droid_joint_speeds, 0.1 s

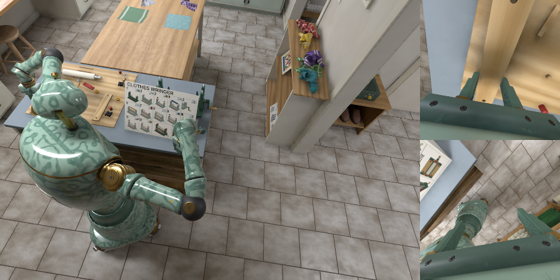R joints 124 76 -92 128 159 -133 103, 341 -330 273, 0 -1 -100, 0 -100 1, 110. L joints 113 47 112 86 -99 -69 -62, 100 682 39, -14 -12 -98, 63 -78 1, 45. Torso joints 330. Base. Camera -39 -686 1219, 46 29 -84, 64 -76 9

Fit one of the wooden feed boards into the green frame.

[-0.02, 0.00, 0.00, 0.00, -0.02, 0.01, -0.01, 0.00, 0.35, -0.57, -0.30, 0.42, 0.03, -0.12, -0.58, 0.68, 0.004, 0.000, 0.000, 0.00]
